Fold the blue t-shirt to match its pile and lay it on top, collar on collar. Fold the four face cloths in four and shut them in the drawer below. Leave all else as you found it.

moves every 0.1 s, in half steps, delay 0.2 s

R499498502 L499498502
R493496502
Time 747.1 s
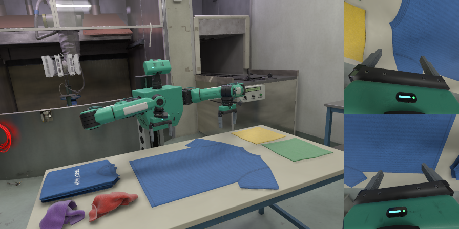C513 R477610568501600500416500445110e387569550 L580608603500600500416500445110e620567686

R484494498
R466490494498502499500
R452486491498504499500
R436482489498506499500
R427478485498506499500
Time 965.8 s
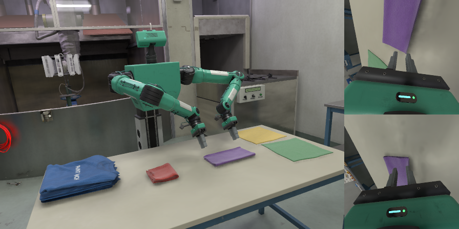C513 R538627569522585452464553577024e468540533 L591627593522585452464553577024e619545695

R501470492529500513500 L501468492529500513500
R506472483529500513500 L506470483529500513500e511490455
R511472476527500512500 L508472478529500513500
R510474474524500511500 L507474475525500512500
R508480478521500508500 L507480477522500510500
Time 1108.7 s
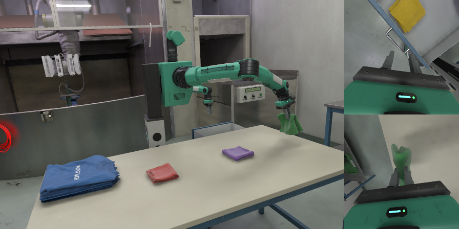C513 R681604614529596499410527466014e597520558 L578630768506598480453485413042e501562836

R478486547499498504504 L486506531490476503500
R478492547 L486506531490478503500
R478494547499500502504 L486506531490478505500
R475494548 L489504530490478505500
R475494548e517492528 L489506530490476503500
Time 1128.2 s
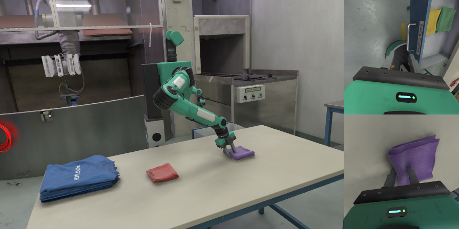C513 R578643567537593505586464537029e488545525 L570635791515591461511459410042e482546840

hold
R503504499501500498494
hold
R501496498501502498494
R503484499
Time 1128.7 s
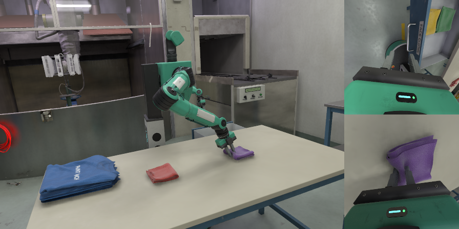C513 R579644567538592505585463537020e488545525 L570635791515591461511459410042e482546840

R504468500500500500494
R510452502
R515440506499498502494
R518434509499496504500
R522432510498496506500
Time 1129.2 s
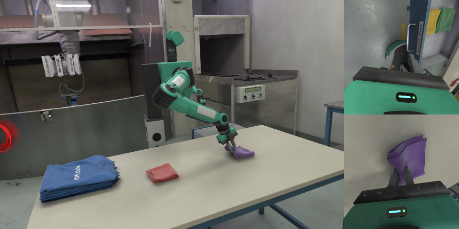C513 R582634567538592505585462537017e487541525 L570635791515591461511459410042e482546840

R525434512495494507500
R530438516495492507500e537492488
R535442520497490507500e547498488
R538450525498482506500e554498488
R538458529496474505500e563494487
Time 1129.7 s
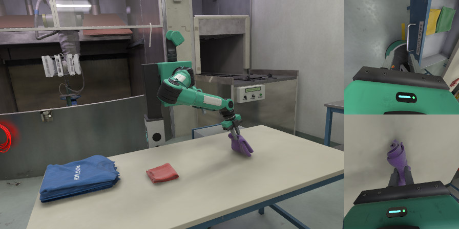C513 R590616571532594505585469543017e496537522 L570635791515591461511459410042e482546840

R541464533496472505500e569496488
R541466539496472505500
R542468542497472503500
R538476542497472503500
R532482540497472503500
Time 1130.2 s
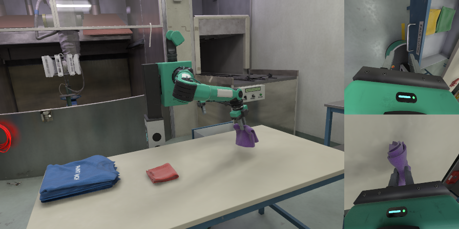C513 R601606581526596509572474564017e515536519 L570635791515591461511459410042e482546840

R528488540497470503500
R524490539499470502500
R519494539499472502500
R517496541500472500500
R516496542500472500504
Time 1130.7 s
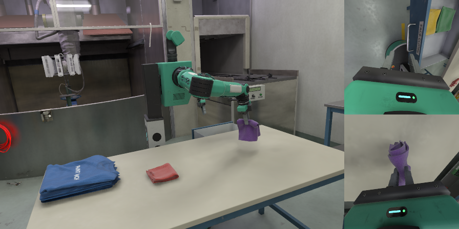C513 R609603592521597513553478582016e533533520 L570635791515591461511459410042e482546840

R515496544500472500500
R515496546500472500504
R513496545501472498500
R512496547501472498504
R508496548500472500500
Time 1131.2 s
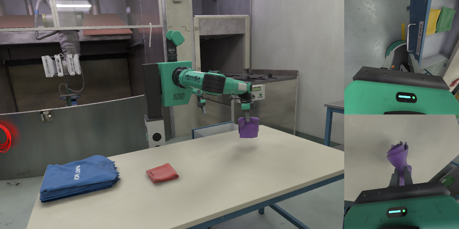C513 R614603605517597517529478593013e547531523 L570635791515591461511459410042e482546840

R506496547500472500500
R504496546500470500500
R501496548500470500500e553488524
R499498547500470500500e550486525
R498498546502472501500e548492527
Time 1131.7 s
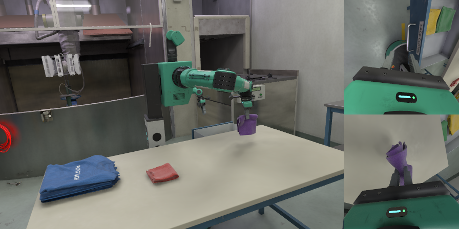C513 R616602618511597521503479598012e561530529 L570635791515591461511459410042e482546840

R494498545502472501500e545494528
R492496544501470498500
R486498542501470498500
R483498540500470500504
R481498538500472500500
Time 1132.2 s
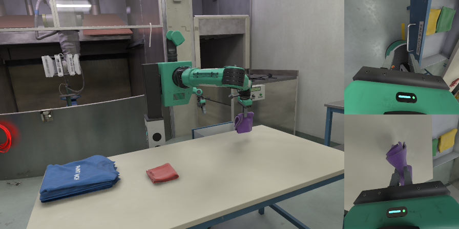C513 R615602630506597523476479595012e573527535 L570635791515591461511459410042e482546840

R481498538500472500500
R480498537502470501500
R479498539502470501500
R479500539500470500500
R479500539500470500500
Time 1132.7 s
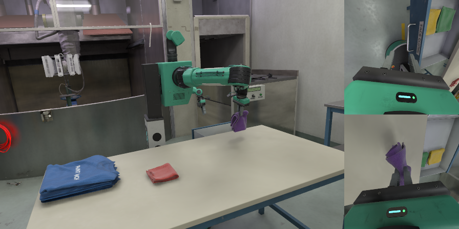C513 R610602641499597523452479585012e582527542 L570635791515591461511459410042e482546840

R479498539502472501500e536494535
R477498538502472501500e536488535
R477498538501470498500e536494539
R479500539501470498500
R478500541500470500500
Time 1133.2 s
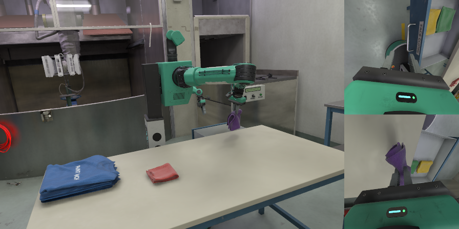C513 R604602652493597522430479569012e592525551 L570635791515591461511459410042e482546840

R476498540502470501500
R476500540502472501500
R477500538500472500500
R478500535500474500500
R480500529500478500500
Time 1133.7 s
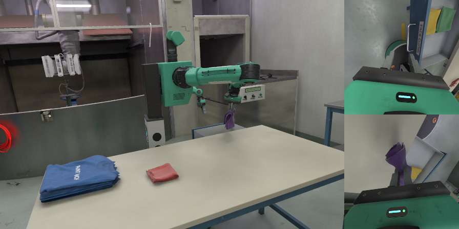C513 R599603664487597519415479548012e601526563 L570635791515591461511459410042e481546840

R483500521502484501500
R489498513502488501500e511496521
R494498504
R498498499501498498500
hold
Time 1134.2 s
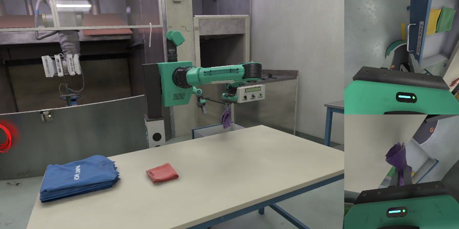C513 R595603669484597518409479536011e605525569 L570635791515591461511459410042e481546840

hold
hold
hold
hold
hold
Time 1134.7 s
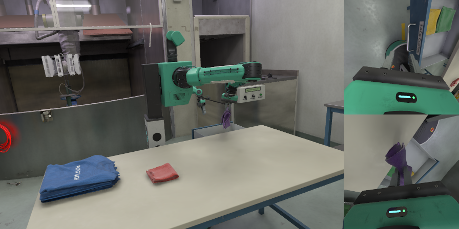C513 R595603669485597518409479536011e605525569 L570635791515591461511459410042e481546840

hold
hold
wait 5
R494498504500496500500
R488498510498492499500
R482500519498488499500
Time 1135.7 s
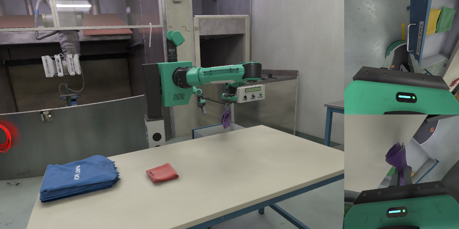C513 R595603669485597518409479536011e605525570 L570635791515591461511459410042e481546840

R477500528501484498500
R469500535501480498500
R464500538499478497500
R464500540499476497500
R465502542499476497500
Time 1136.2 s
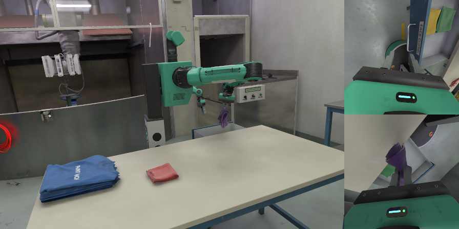C513 R589603677484598514405481523011e611526581 L570635791515591461511459410042e481546840

R465502542499476497500e523496571
R467502541499476497500
R468504539498476499500
R468506539498476499500
R469506542501476498504
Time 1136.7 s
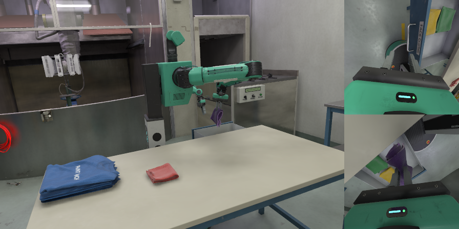C513 R580604689483598508401483502011e617526600 L570635791515591461511459410042e481546840

R470506544501478496500
R470510546501482496500
R471514549503486497500
R473520548503486497500e501512565
R474524546503486497500
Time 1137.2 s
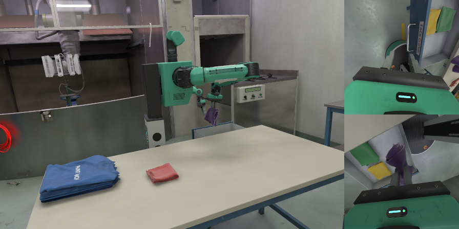C513 R572607701484599505402485484011e619528619 L570635791515591461511459410042e481546840

R475528544505486498500
R476534542505486498500
R477538538503486497500
R476542534503486499500
R478546524502488501500
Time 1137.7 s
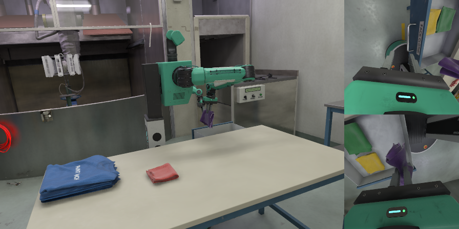C513 R566615714486599506405488471011e617534635 L570635791515591461511459410042e482546840

R480552514500492504500
R480556507500496506500
R481556504499498508500
R484556498497500507500e491540512
R486556497496500509500e490542509
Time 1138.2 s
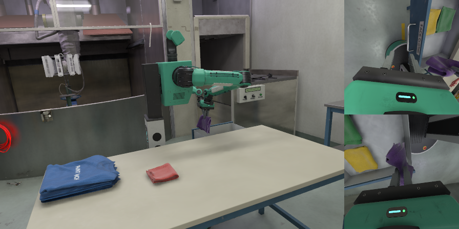C513 R561629720482598504408485464011e615546642 L570635791515591461511459410042e482546840

R490558498496500511500e490546505
R494558498497500514500
R497558497497498514500
R503556499494498515500
R516550504494500515500
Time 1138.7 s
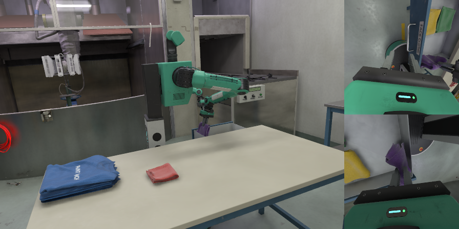C513 R558646720472596501410474465011e612558642 L570635791515591461511459410042e481546840

R529542509494500515500
R538536512494500517500
R539536515494500517500
R537536514494500517500
R537534514494500515500
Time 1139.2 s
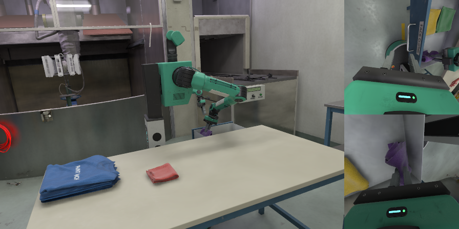C513 R565658722458591495415459467011e608569643 L570635791515591461511459410042e481546840

R539536515494500515500
R540536513495500513500
R534530513496500511500
R529526509496500509500
R519518507498500506500
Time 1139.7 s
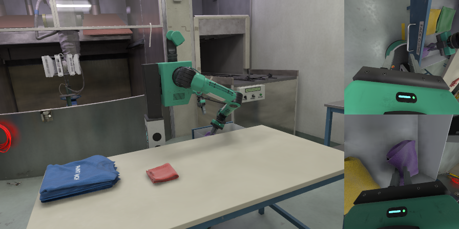C513 R576668726446584490422446469011e601579650 L570635791515591461511459410042e481546840

R511512504500500504500
R506504500
hold
hold
R499498497497500501500
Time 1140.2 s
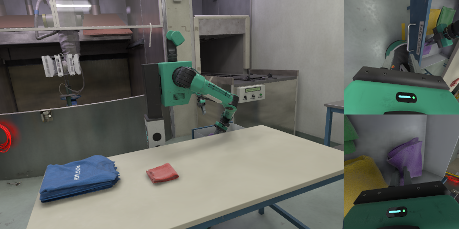C513 R580672728442581489425442470011e598581654 L570635791515591461511459410042e481546840

hold
hold
R498498499500500500531
hold
hold
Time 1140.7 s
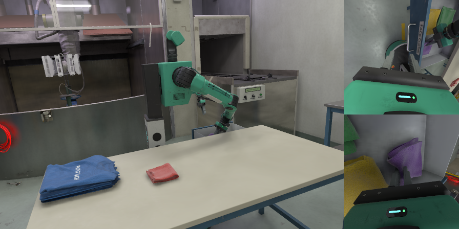C513 R580672728442580488425441471011e597581654 L570635791515591461511459410042e481546840

hold
hold
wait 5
R504494500501500498500
R512488502
R523478507501500496500
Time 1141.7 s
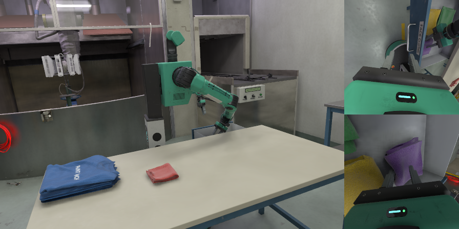C513 R581672728442581488424441471042e597581655 L570635791515591461511459410042e481546840

R528470511502500494500
R527458508503500493500
R522446504504500489500
R519438501504500482500
R515438499504498478500
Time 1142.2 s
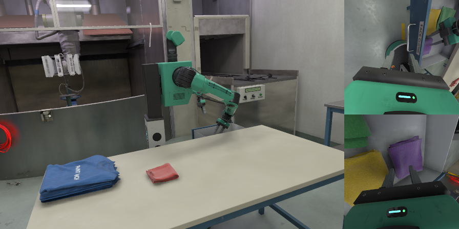C513 R587663731447584490421447469042e602574653 L570635791515591461511459410042e481546840

R510438497505498476500
R507438492504498478500
R505436487504498478500
R504438482504498478500
R501440479503498480500e521436478
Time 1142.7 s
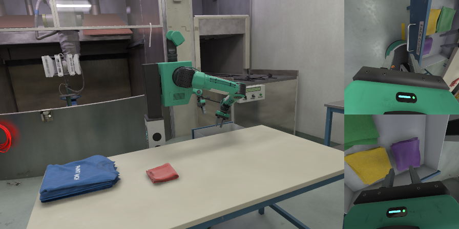C513 R591646730467594493412466466042e611558647 L570635791515591461511459410042e481546840

R499440474503500480500e519436477
R496442471503500480500e517436479
R496446466503498482500e514444475
R495452468502498484500e510450480
R494460472503500486500e506460483
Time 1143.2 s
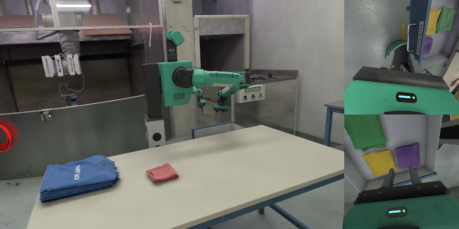C513 R590631723485599496408485464042e616541640 L570635791515591461511459410042e481546840

R493472478502500490500
R495482485500500494500
R497490492
R500496496
hold
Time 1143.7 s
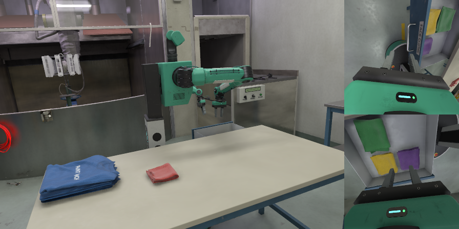C513 R589624718494600497407493464042e617533637 L570635791515591461511459410042e481546840

hold
R502496488500500500508
R507494475
R514492456501500498500
R521492439
